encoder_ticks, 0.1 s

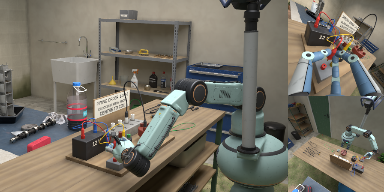R joints -67 72 64 -77 99 -131, 421 425 970, 77 -63 -11, -64 -77 2, 6, tips 0 -22 145, 5 1 147, -5 1 147. Torso joints 311. Base. Camera -287 1454 1491, 48 -84 -24, -86 -50 3
1291,2864,2772,1175,3176,556,6,0,-22,145,5,1,147,-5,1,147,311,0,0,2048

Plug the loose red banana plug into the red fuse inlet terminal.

1292,2875,2763,1179,3176,557,20,0,-3,136,-22,-13,124,22,-13,124,311,0,0,2048
